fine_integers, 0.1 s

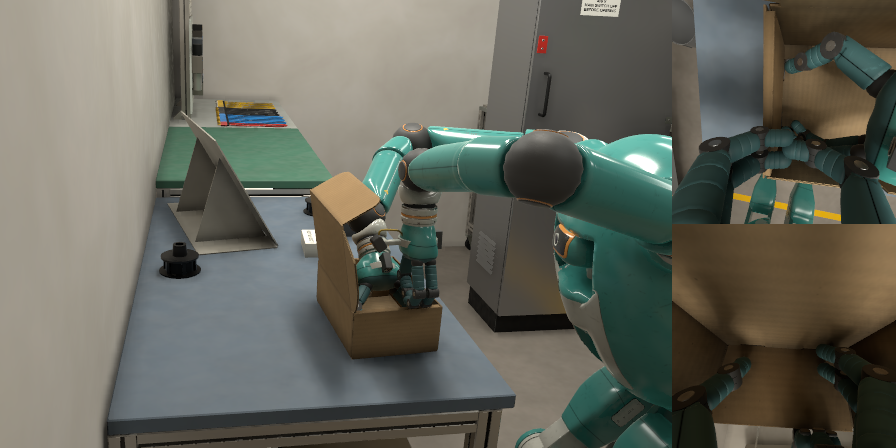R 490 88 30, -13 75 -65, -96 -26 -10, 72, tips 0 -45 145, 12 42 146, -12 45 146. L 455 90 79, -1 9 -100, 20 -98 -9, 0, tips 0 7 128, 12 0 127, -12 0 127. Base. Camera 696 1137 566, -9 -95 -31, -100 8 5
48999,8823,2972,-19565,14308,8079,7150,0,-4501,14511,1151,4237,14585,-1151,4482,14624,45531,9014,7941,-30376,-3031,87,0,0,730,12776,1152,10,12697,-1152,2,12691,0,0,0

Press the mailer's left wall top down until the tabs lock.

48892,9051,1708,-19618,14240,7828,7491,0,-4459,14513,1151,4737,14785,-1151,4766,14635,45448,9363,7041,-30403,-3074,268,0,0,565,12794,1152,-390,12998,-1151,-398,12991,-3,-8,-3
